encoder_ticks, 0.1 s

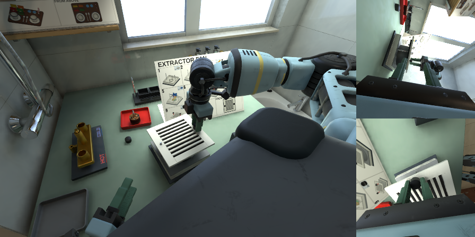R joints 96 73 -92 118 -93 86 -24, 375 -367 127, 0 0 -100, -93 36 0, 26. L joints 1 12 -41 127 -149 23 -116, 319 -69 126, 58 -81 1, -1 1 100, 45. Torso joints 507. Base. Head -39 43. Camera 92 -52 557, 57 -46 -69, -63 -78 0
3144,2882,1006,3394,984,3026,1775,26,2056,2190,1579,3487,355,2307,724,45,507,0,0,2048,1606,2541

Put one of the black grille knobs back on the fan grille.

3128,2883,1022,3396,981,3029,2084,0,2056,2190,1580,3488,355,2307,724,45,507,0,0,2048,1606,2541
